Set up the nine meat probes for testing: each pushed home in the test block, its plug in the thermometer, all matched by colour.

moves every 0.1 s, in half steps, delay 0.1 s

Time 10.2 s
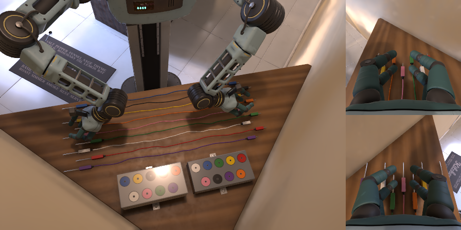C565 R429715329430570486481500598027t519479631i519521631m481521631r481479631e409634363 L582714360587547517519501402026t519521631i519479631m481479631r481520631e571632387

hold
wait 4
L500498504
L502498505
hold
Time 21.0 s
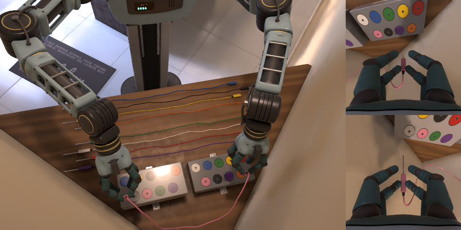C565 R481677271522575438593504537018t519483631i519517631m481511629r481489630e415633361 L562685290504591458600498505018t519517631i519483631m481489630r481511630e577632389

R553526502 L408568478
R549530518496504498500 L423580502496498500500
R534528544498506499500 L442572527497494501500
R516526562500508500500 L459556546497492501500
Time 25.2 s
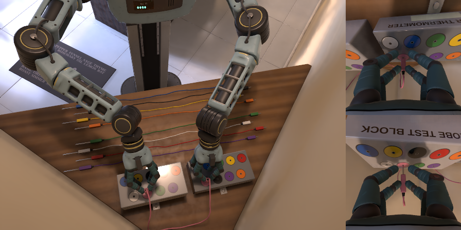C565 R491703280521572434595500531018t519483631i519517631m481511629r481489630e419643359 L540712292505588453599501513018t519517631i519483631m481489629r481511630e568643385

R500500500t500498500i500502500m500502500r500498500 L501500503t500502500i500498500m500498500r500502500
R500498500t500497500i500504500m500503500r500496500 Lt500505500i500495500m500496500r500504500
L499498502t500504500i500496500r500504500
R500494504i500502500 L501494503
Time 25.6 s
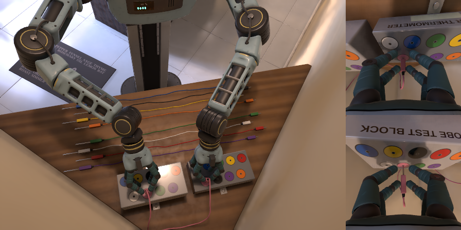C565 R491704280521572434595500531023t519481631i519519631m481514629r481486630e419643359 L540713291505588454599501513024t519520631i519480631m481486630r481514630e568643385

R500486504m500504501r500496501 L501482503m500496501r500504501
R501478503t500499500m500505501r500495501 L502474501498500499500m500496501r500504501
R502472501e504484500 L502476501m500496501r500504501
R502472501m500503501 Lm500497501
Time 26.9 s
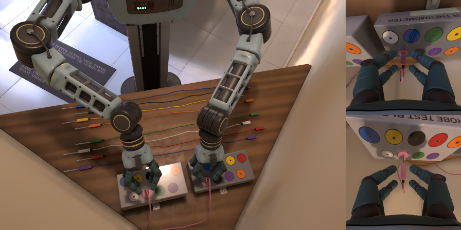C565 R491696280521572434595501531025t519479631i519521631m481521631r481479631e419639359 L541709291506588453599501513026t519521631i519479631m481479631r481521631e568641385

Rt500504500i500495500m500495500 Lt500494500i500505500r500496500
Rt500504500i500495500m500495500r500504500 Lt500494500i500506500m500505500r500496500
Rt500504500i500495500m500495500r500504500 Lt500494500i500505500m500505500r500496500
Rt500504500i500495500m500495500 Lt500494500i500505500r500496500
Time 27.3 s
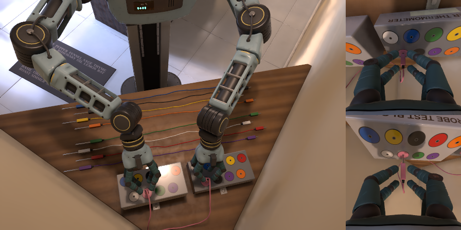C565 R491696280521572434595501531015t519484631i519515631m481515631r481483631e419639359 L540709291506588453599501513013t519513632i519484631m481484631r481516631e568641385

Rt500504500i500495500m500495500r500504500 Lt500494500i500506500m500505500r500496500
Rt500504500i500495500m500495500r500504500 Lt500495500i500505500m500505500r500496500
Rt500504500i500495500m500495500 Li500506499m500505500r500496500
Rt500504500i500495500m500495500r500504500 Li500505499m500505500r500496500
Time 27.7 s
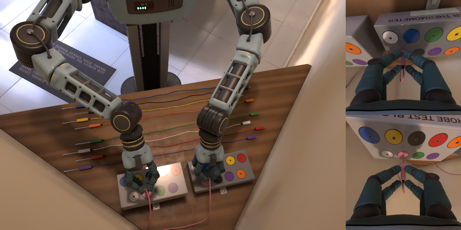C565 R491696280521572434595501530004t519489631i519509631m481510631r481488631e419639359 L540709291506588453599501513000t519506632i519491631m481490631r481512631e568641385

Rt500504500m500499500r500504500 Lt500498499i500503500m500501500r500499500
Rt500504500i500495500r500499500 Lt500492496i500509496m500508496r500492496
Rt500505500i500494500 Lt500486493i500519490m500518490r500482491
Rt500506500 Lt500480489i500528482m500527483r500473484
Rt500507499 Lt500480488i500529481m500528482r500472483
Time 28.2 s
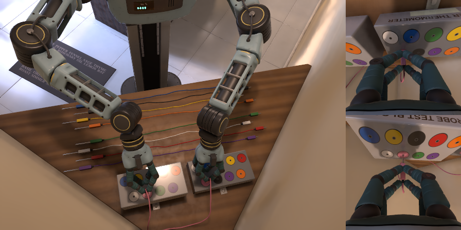C565 R491696280521572434595501531000t519493632i519506632m481508632r481489631e419639359 L541709291506588453599501513000t519504631i519493631m481492631r481509631e568641385

Rt500505498i500491496m500494498r500505499 Lm500528482
Rt500510494i500481490m500485493r500514494
Rt500518490i500470482m500474486r500525488
Rt500522486i500466476m500469480r500530482
Rt500522487
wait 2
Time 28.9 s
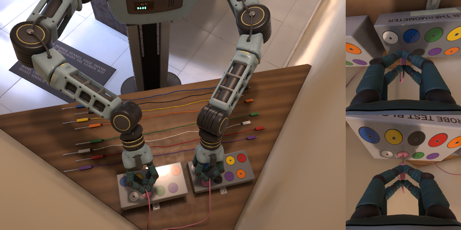C565 R491696280521572434595501531000t519495631i519505633m481506631r481490631e419639359 L540709291506588453599501513000t519503630i519493631m481493631r481509630e568641385

hold
L500496504
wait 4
R499508502t500523486i500463473m500467477r500532479 L501500503t500479487i500532478m500531479r500469480
R499516502t500525484i500461470m500465474r500534477 L499502502t500477485i500534475m500533476r500467477
R499528502r500535477 L499508502m500534476
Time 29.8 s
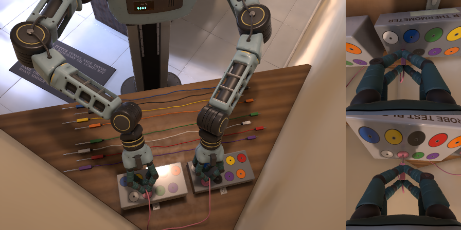C565 R491696279521572434595500531000t519495631i519505633m481506631r481490631e419639359 L540709291506588453599501513000t519503630i519493631m481493631r481509630e568641385

R499538502i500461469r500535476 L499512502
R501546498 L500518500r500467477
R500546496 L502524496
R500542496 L502528496
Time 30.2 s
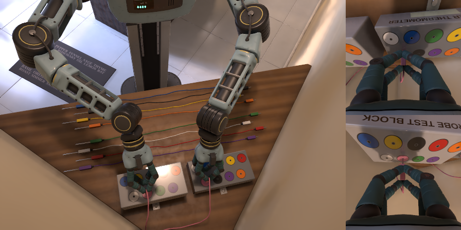C565 R491700280521571433595501531000t519496631i519505633m481506631r481490631e419641359 L540709291506588452599501513000t519503630i519493631m481493631r481508630e568642385

R500534496 L501530498503500499500
R502526496
L502522501i500535474
L503522499
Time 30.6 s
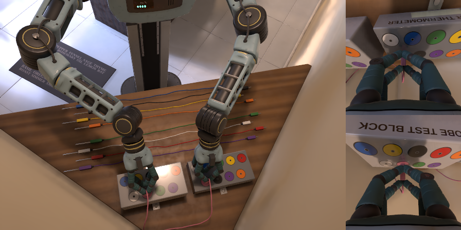C565 R491703280521571433595501531000t519496631i519505633m481506631r481490631e420643358 L540711291506587452599501513000t519503630i519493631m481493631r481508630e567643384

hold
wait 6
R500514496t500523486i500464473m500467477r500532479 L503514499t500480486i500532477m500531478r500470479
R500506496t500509493i500481486m500483489r500518490 L503506499t500493494i500517489m500517489r500484490
R500502496t500491499i500505497m500505498r500498499 L503500499t500511500i500496498m500496499r500503499
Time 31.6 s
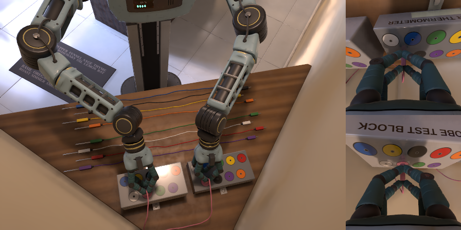C565 R492703280521571432595501531000t519496631i519505633m481506631r481490631e420644358 L540711291506587451599500513000t519503630i519493631m481493631r481508630e566643384

R499496497t500484500i500516499m500515500r500489501 L502494501t500517501i500486500m500487501r500512501
R497484510504498502500i500516500m500516500r500487501e495482502 L502480510504500500500m500485501r500514502
R491468527503498504500m500515501r500488501 L500462522505502498500t500509501i500489502m500486501r500512502
R484450546504496506500m500505500r500495500 L498440535506504496500m500495501r500505501
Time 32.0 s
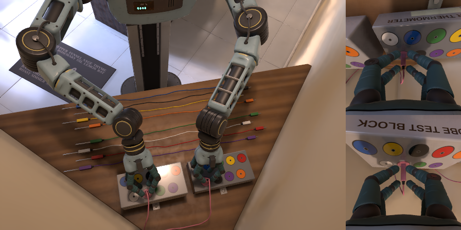C565 R491703279521572434595501531017t519482631i519515631m481517631r481483631e420643359 L540711290506588453599500513017t519517631i519484630m481483631r481517630e567642385

R477442555506492510500r500499500 L500428545508508493500e521448513
R470440556512486517500m500498500 L509426549517514488500
R460448549514480525500 L520432550524520483500i500499500m500501500r500499500
R456460538518476531500 L529446546530524479500
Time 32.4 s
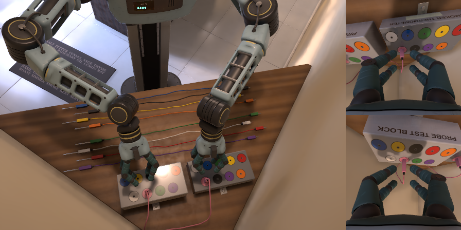C565 R488694287520575437594504535026t519479631i519521631m481522631r481478631e413636361 L541700297508590457599496509025t519520631i519480631m481478631r481522631e571633387

R453472526519474534500 L536462540533526479500
R454482520521474535500 L540474536534526477500
R454486515521474535500 L539478533534528477500
R455488513521474535500 L540480531534528477500
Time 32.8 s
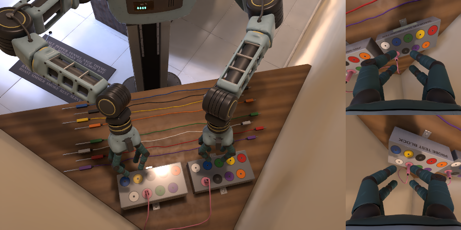C565 R480689292513584448586517549026t519479631i519521631m481521631r481479631e409632363 L546692304514595472598483493025t519521631i519479631m481478631r481521631e572629388

R456488512521474535500 L538482530533528479500
R457490510521474535500 L538482530533526479500
R459490511521474535500 L540482531532526476500
R459490511521474535500 L538482532532526476500
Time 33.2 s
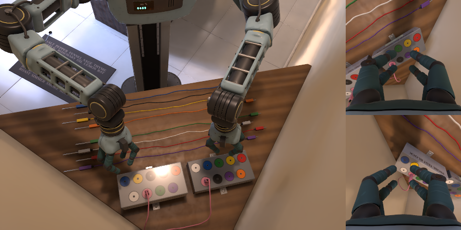C565 R472687294503591460573526564026t519479631i519521631m481521631r481479631e410629363 L553689309523596488593474473025t519521631i519479631m481478631r481521631e569629387

R459490511519474534500 L538484530532526476500
R459492511519474534500 L537486530532526476500
R460494509519476534500 L538488530532526476500
R462500510521476535500 L537494530532526476500
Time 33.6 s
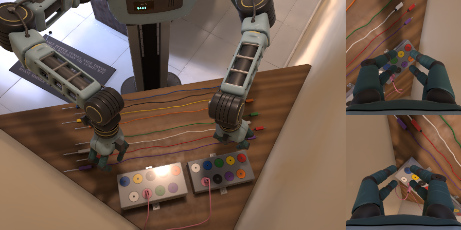C565 R465686296490595470556530577026t519479631i519521631m481521631r481479631e412628363 L560686314536593501583469454025t519521631i519479631m481478631r481521631e565629386

R462504508521474535500 L537500530531526478500
R464512509519474534500 L535510529533526479500
R464520509519474534500 L533518528533528479500
R466528510518474536500e531504491 L531528527532528476500
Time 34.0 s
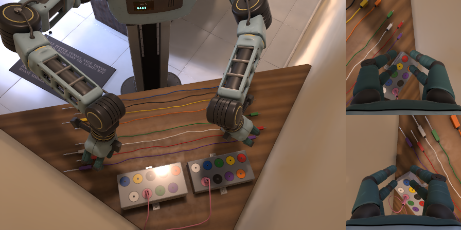C565 R458687297475594479537530588026t519479631i519521631m481521631r481479631e416627362 L566686318549587511570469436025t519521631i519479631m481478631r481521631e563630385

R467532508518474536500 L531534527532526476500
R469536509519474534500 L531540527532526476500
R469540509519474534500 L531542527531526478500
R469542509519474534500 L530544526531528478500
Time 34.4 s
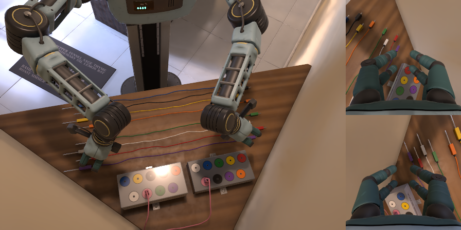C565 R452692298459590484517525595026t519479631i519521631m481521631r481479631e420628360 L572691322562576518555474420025t519521631i519479631m481478631r481521631e561634384

R469544509519474534500 L530544524531526478500
R468546506519474534500 L530548526531526478500
R467550508519474534500 L532552525531526478500
R464558504517476533500 L534560526530526479500
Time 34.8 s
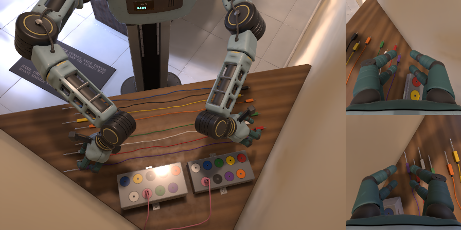C565 R446700299444582487498515599026t519479631i519521631m481521631r481479631e424632359 L577699326575563520538484409025t519521631i519479631m481478631r481521631e560639383

R462566504516478530500 L538568523528524480500
R463568502513484522500 L535570520521518486500e503564499
R467562499508488515500e507552495 L533564514514512489500e505568503
R476550499504492509500 L526550511508508493500e505558503
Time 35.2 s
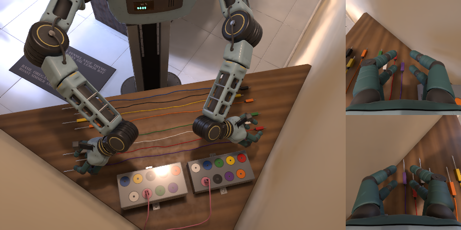C565 R439710299432572487484503599026t519479631i519521631m481521631r481479631e428638357 L584709329584551519524496403025t519521631i519479631m481478631r481521631e560646383

R482538500502494505500 L521538508e503544504
R488522501 L513524506e501530503
R495512502 L508514506500502500500e500522500
R497504501500500500500 Le502516501
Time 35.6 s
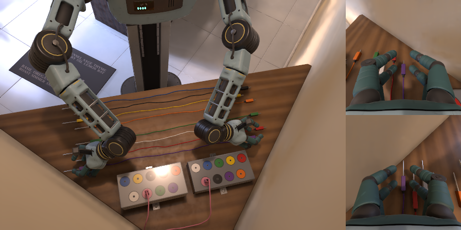C565 R435718299430570486480500598026t519479631i519521631m481521631r481479631e428644357 L587717330587547518520499402025t519521631i519479631m481478631r481521631e562654384

L503500504500500500500
L501498503
hold
hold
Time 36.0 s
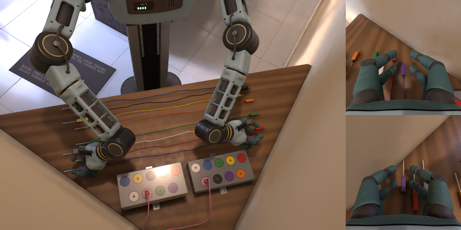C565 R435718299430570486480500598026t519479631i519521631m481521631r481479631e428644357 L588718330587547517520500402025t519521631i519479631m481478631r481521631e563655384

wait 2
R500506504500502500500t500504499i500494499m500495499r500505499 L498508504500502500500t500497500i500505499m500505499r500495499
R500514504t500517494i500475490m500476491r500524491 L496516503502502501500t500491497i500515495m500516495r500485495
R500522504500504500500t500506498i500491497m500491497r500509497 L496526503t500496499i500508498m500508498r500493498
R501526503t500517493i500475487m500475488r500525488 L499526502t500502501i500497501m500498501r500503501
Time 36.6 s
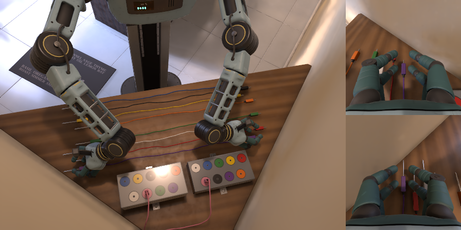C565 R435719299429570486480500598013t519485629i519514629m481515629r481485629e429645357 L588719330587547517520500402017t519517630i519484630m481483630r481516630e562656384

R501524503t500493504i500511505m500510505r500490505 L501524503
R501520503t500492504m500511505r500489505 L500518504t500503501i500494502
R501514503 L500512504
Rm500506502r500493502 L500508504
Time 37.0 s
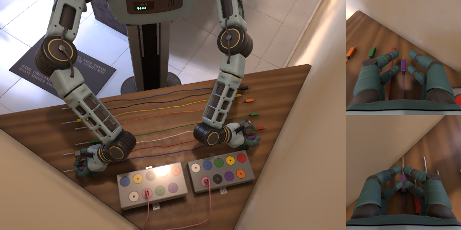C565 R435724299429570487482499598008t519486630i519510629m481511629r481488629e430648357 L587723330587547517520501402020t519519631i519482631m481483631r481518631e559660385

Rr500497501 L501504503
R498500504r500499500
hold
hold
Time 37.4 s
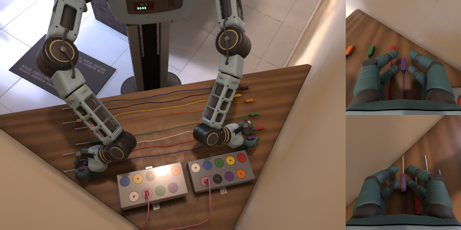C565 R435725299429570487482500598017t519483631i519517631m481517631r481482631e431648357 L587725330587547517519500402021t519519631i519482631m481482631r481519631e558661385

hold
R501498503m500493500r500508500
Rm500479491r500521491
Rm500479491r500521491
Rm500479490r500521490
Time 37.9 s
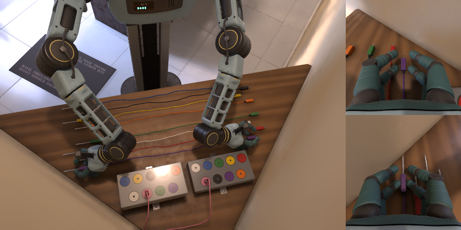C565 R435725299429570487482500598017t519483631i519517631m481512631r481488630e431649357 L587725330586547517519500402021t519519631i519482631m481482631r481518631e558661385

Rm500479489r500521489 Lr500501501
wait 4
Lm500517495r500501499
Lm500521491r500492499
Lm500521490r500478491
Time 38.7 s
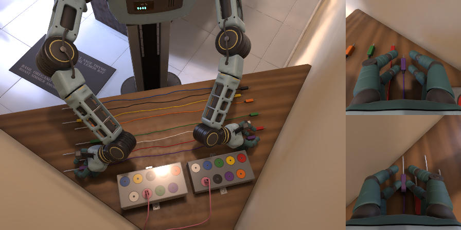C565 R435725299429570487482500598017t519483631i519517631m481511630r481489630e431648357 L587725330587547517519500402021t519519631i519482631m481489629r481519631e558661385

Lm500517490
Lm500519488r500479491
hold
hold
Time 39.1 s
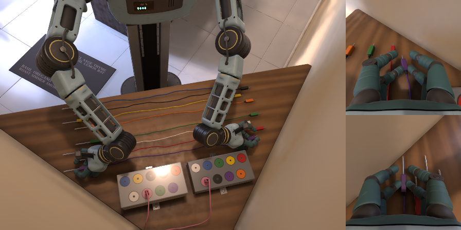C565 R435725299429570487482500598017t519483631i519517631m481511630r481489630e431648357 L587725330587547517519500402021t519519631i519482631m481495627r481517631e558661385

hold
hold
Lm500493499r500483492
Lm500489499r500485493
Lm500489499r500487494
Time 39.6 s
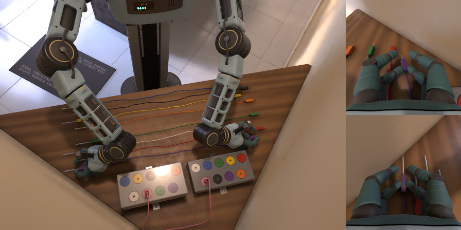C565 R435725299429570487482500598017t519483631i519517631m481511630r481489630e430648357 L587725330587547517519500402021t519519631i519482631m481490627r481514630e558661385

Lm500487499r500496497
Lm500487501r500506502
Lm500489503r500517505
Lm500501504r500513505
